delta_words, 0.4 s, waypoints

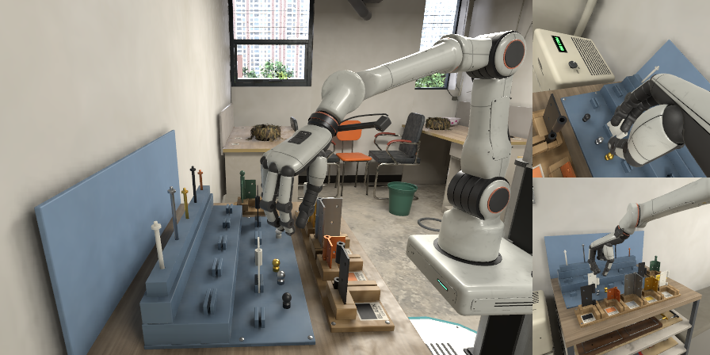R 54 264 576, -6 100 -5, -78 -8 -61, 20, tips 21 46 176, 34 86 178, 9 87 178, -14 57 94, -31 55 85. Base. Camera 359, 0 29 96, 100 0 0

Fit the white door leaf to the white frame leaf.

R left 60 near 24 cw 29 tipleft 1t500500500i500500500m499500500r500500500l501500500 B500500500
